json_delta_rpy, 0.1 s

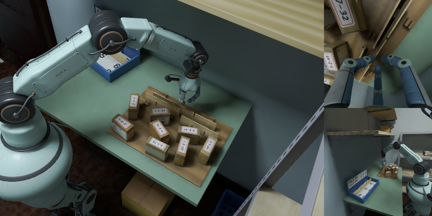R 480 -392 113, -3 0 -100, 100 1 -3, 19, tips 0 -17 146, 15 9 147, -15 8 147. Base. Camera -302 -671 1047, 57 28 -78, 53 -85 8

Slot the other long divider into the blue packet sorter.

{"arm": {"position": {"x": -0.1, "y": -1.5, "z": -1.8}, "grip": 0.14}}
